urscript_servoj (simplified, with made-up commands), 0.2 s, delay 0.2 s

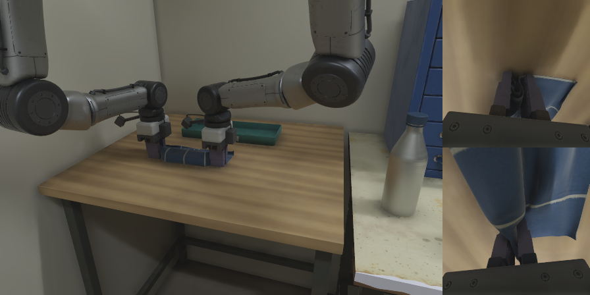R joints 31 8 -85 80 32 -78 -22, 326 46 14, 0 0 -100, 99 15 0, 9. L joints -15 0 1 102 0 -87 98, 296 239 14, 0 0 -100, 99 15 0, 17. Torso joints 546. Base. Camera -336 -348 372, 80 46 -38, 49 -87 -3
right: servoj([0.5371, 0.1330, -1.4798, 1.3917, 0.5624, -1.3533, -0.3899])
right: rq_move(232)
left: servoj([-0.2677, -0.0047, 0.0149, 1.7857, -0.0031, -1.5152, 1.7108])
left: rq_move(210)
set_torso([0.546])
set_base([0.000, 0.000, 0.0000])

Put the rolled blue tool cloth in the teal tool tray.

right: servoj([0.5358, 0.1343, -1.4805, 1.3915, 0.5619, -1.3519, -0.3899])
right: rq_move(244)
left: servoj([-0.2673, -0.0054, 0.0150, 1.7850, -0.0035, -1.5143, 1.7104])
left: rq_move(231)
